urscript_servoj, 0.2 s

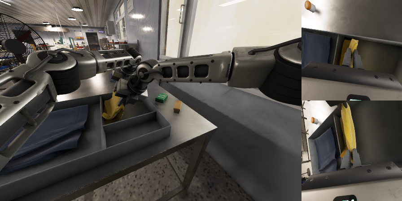R joints 112 -2 -105 75 -66 40 47, 475 206 95, 21 63 -75, 50 -73 -47, 8. L joints 108 15 -115 43 -95 102 50, 606 295 94, 2 55 -83, 50 -73 -47, 8. Torso joints 228. Base. Head 10 30. Camera 129 16 326, 85 15 -50, 17 -98 0
servoj([1.9518, -0.0382, -1.8370, 1.3121, -1.1442, 0.6934, 0.8168]) # right
rq_move(237) # right
servoj([1.8768, 0.2590, -2.0009, 0.7446, -1.6662, 1.7732, 0.8804]) # left
rq_move(238) # left
set_torso([0.228])
set_base([0.000, 0.000, 0.0000])
set_head([0.1754, 0.5247])

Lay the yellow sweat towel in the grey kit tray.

servoj([1.9492, -0.0305, -1.8395, 1.3125, -1.1441, 0.7006, 0.8062]) # right
rq_move(241) # right
servoj([1.8709, 0.2490, -1.9963, 0.7337, -1.6655, 1.7642, 0.8873]) # left
rq_move(245) # left
